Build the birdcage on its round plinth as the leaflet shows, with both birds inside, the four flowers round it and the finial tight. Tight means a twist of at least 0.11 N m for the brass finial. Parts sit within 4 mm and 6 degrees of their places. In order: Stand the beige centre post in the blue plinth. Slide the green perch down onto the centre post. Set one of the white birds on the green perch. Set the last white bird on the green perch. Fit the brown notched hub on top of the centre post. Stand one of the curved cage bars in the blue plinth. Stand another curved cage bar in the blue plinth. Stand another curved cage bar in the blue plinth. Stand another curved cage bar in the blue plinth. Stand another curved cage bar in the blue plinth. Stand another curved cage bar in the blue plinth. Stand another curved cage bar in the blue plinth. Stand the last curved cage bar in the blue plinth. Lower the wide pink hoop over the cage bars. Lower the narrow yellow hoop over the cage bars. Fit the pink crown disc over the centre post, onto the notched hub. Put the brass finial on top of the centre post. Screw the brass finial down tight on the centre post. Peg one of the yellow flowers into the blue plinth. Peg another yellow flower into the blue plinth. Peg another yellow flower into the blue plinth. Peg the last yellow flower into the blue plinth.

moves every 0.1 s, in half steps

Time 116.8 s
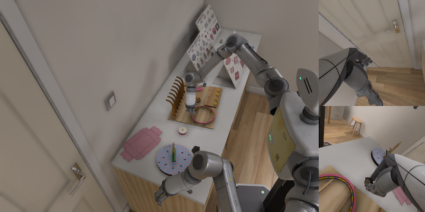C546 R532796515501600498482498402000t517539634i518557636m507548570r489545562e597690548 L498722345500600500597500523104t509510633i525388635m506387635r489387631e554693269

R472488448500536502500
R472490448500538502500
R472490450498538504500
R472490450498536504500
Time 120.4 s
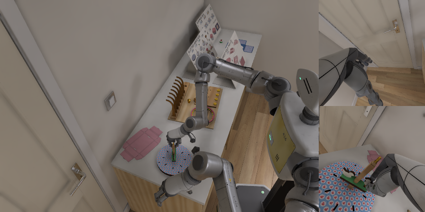C546 R499799451496600501400496506000t517539634i518557636m507548570r489545562e551698517 L498722345500600500597500523104t509510633i525388635m506387635r489387631e554692269

hold
R502498502
R502500502
R502504502
R502506500
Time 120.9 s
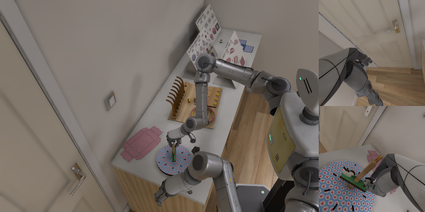C546 R499799451496600501400496506000t517539634i518557636m507548570r489545562e551698517 L498722345500600500597500523104t509510633i525388635m506387635r489387631e554692269

R502506500
hold
hold
R504498500
hold
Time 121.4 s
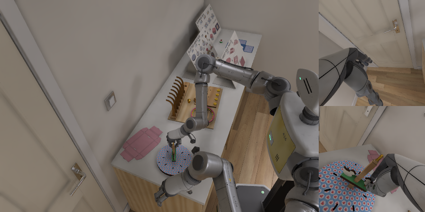C546 R499800451496600501400496505000t517539634i518557636m507548570r489545562e551699517 L498722345500600500597500523104t509510633i525388635m506387635r489387631e554692269

hold
hold
R502506500
R502514500
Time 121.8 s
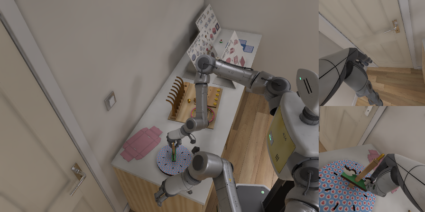C546 R499801451496600501400496505000t517539634i518557636m507548570r489545562e551700517 L498722345500600500597500523104t509510633i525388635m506387635r489387631e554692269

R502510500
hold
R502498502
hold
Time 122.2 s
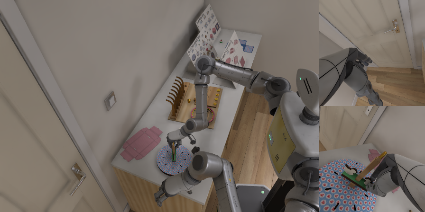C546 R499802451496600501400496505000t517539634i518557636m507548570r489545562e551701517 L498722345500600500597500523104t509510633i525388635m506387635r489387631e554692269

hold
Rt501505499i501495499
Rt500501500i500499500
Rt500499500i500500499
Ri500500499
